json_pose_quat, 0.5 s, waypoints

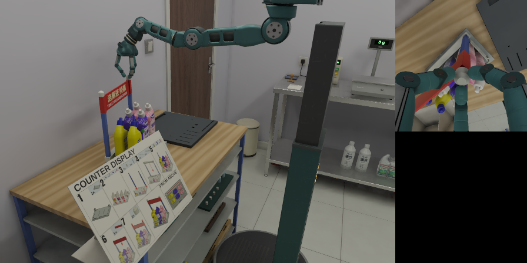R 745 104 375, 3 5 -100, -86 -52 -5, 22, tips 0 -18 151, 17 10 152, -17 10 152. Base. Camera -186 1234 718, 40 -82 -41, -90 -44 2
{"arm": {"position": [0.745, 0.104, 0.375], "rotation": [0.029, -0.870, 0.491, -0.001], "gripper": 0.022, "thumb": [0.000, -0.018, 0.151], "index": [0.017, 0.010, 0.152], "middle": [-0.017, 0.010, 0.152]}, "base": [0.000, 0.000, 0.000]}

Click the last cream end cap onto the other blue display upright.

{"arm": {"position": [0.751, 0.121, 0.401], "rotation": [0.002, -0.914, 0.402, -0.053], "gripper": 0.025, "thumb": [0.000, -0.021, 0.152], "index": [0.018, 0.011, 0.152]}}
